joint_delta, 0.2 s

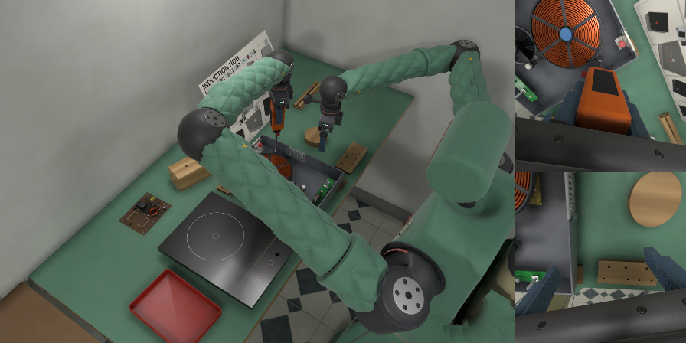R joints 90 65 -89 131 -90 91 44, 579 -278 132, 0 0 -100, 39 -92 0, 110. L joints 117 9 -111 94 -64 73 128, 716 -173 222, 0 0 -100, 78 -63 0, 42. Torso joints 587. Base. Camera 1 787 1289, 42 -51 -75, -76 -64 0

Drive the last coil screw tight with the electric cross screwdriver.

R500500500500500500500501 L495499496501495494502490 B500500500
